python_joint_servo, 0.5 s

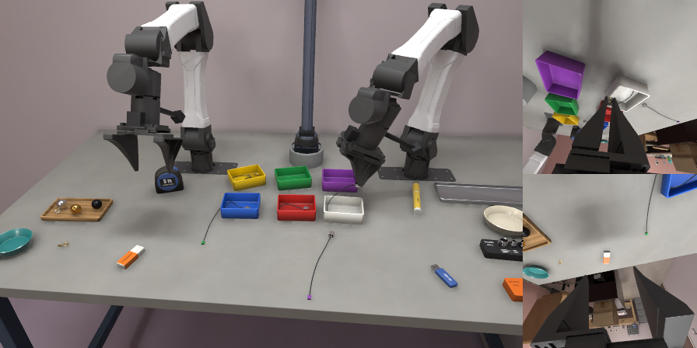R joints -5 -14 110 58 90 -1, 332 -324 955, 43 -4 -90, 6 100 -1, 75. L joints 41 -19 132 47 74 -37, 220 133 869, 6 -41 -91, 99 16 -1, 10. Camera 1033 8 1361, -85 -12 -51, -12 99 -3
right.servo_j([-0.084, -0.243, 1.922, 1.015, 1.570, -0.024])
right.gripper.move(0.075)
left.servo_j([0.715, -0.333, 2.312, 0.826, 1.294, -0.643])
left.gripper.move(0.010)

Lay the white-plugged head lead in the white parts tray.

left.servo_j([0.761, -0.132, 2.209, 0.786, 1.286, -0.733])
left.gripper.move(0.000)
